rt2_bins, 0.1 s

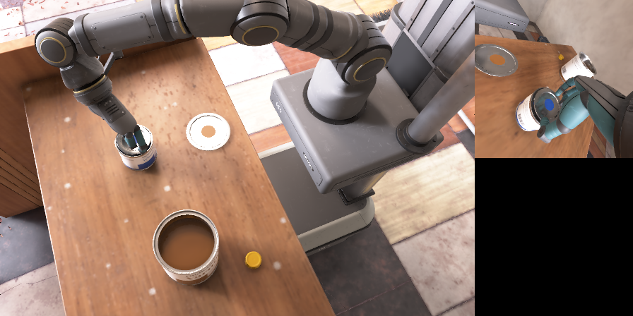R 523 -25 79, -1 -3 -100, -32 95 -2, 35, tips 13 7 93, 12 72 96, 5 37 62. Camera 498 385 735, -21 -40 -89, -92 38 5

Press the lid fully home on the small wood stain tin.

0 126 128 131 121 131 139 110 128 124 132 129 132 131 128 128 128
